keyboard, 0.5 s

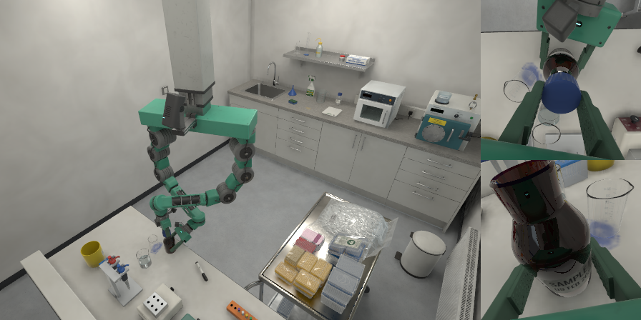R -447 1399 1085, -73 43 -53, -59 0 81, 69. L -442 1280 1087, 0 100 0, 59 0 -81, 45. Base. Camera 1437, 0 57 82, 100 1 0

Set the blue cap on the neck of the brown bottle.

R> x10 L> d1 f11 w2 x9
